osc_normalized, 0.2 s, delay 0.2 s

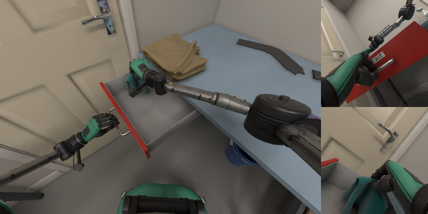R 656 168 811, 52 42 -74, 57 47 67, 2, tips 15 36 124, 22 52 126, 3 53 128, -12 48 122, -28 49 109. L 430 231 701, 58 -66 -47, -29 37 -88, 0, tips 15 -41 123, 21 -55 125, 5 -55 124, -14 -58 122, -28 -55 110. Base. Head 3 42. Camera 174 4 1205, 58 4 -81, 5 -100 -1

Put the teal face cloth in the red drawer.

[-0.038, -0.029, -0.060, 0.000, 0.000, 0.000, 1.00, 0.000, 0.000, 0.000, 0.000, 0.000, 0.000, 0.000, 0.000, 0.000, 0.000, 0.000, 0.000, 0.000, 0.000, 0.000, 0.000, 0.000, 0.000, 0.000, 0.000, 0.000, 1.00, 0.000, 0.000, 0.000, 0.000, 0.000, 0.000, 0.000, 0.000, 0.000, 0.000, 0.000, 0.000, 0.006, 0.002, -0.006, 0.000, 0.000, 0.000, 0.000, 0.000]
